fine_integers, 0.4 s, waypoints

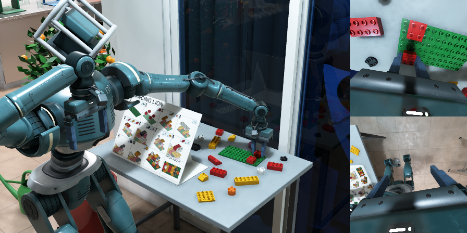R 279 -198 436, 0 0 -100, 1 -100 0, 110. L 425 659 24, 2 1 -100, -100 6 -2, 34. Base. Camera 1107 -982 988, -52 75 -41, 83 55 -3
27905,-19822,43642,-31380,-131,-50,11000,42549,65885,2424,-21407,22762,-92,3380,0,0,0

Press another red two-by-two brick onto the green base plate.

27920,-19792,43623,-31385,-133,-50,11000,42555,65872,2661,-21363,22777,-133,4732,10,-12,2
